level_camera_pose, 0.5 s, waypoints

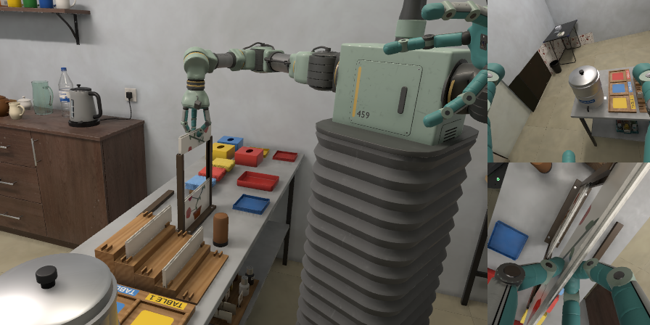R -154 355 1259, -2 100 -1, -95 -2 32, 3, tips 0 -13 145, 5 6 143, -4 6 144. L 240 38 534, -96 29 -4, -9 -15 98, 142, tips 0 82 147, 71 -41 147, -71 -41 147. Base. Camera 694, 1 34 94, 100 -4 0
R462589565498600499405498532003t500500500i500500500m500500500 L560509384404529496491485598142t500500500i500500500m500500500 B500500500

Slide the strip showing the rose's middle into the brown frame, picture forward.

R461618564498600500405498532047t500536472i464476458m536475454
